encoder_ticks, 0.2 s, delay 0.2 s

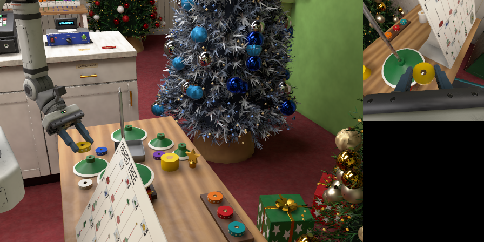R joints -43 40 140 -69 51 1, 361 60 914, 29 -72 -63, -93 -37 -1, 45. Torso joints 572. Camera 83 -911 1429, 49 77 -41, 84 -54 0
1559,2502,3642,1265,2626,2054,45,572

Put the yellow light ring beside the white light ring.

1523,2692,3580,1225,2569,2212,35,572
